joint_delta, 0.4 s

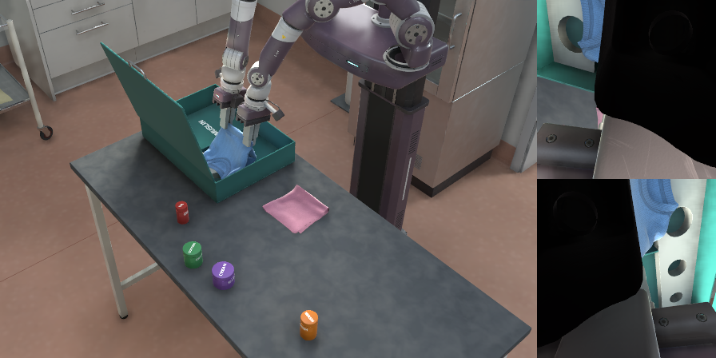R joints -3 30 56 80 -24 2 -63, 447 -170 127, 21 0 -98, 98 0 21, 7. L joints -36 37 58 56 -20 21 -36, 446 -54 127, 21 0 -98, -98 0 -21, 7. Torso joints 883. Base. Camera 1361 1155 1317, -47 -58 -66, -77 63 0

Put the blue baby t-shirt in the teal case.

R499445608450477500523498 L487485528508476482538498 B500500500
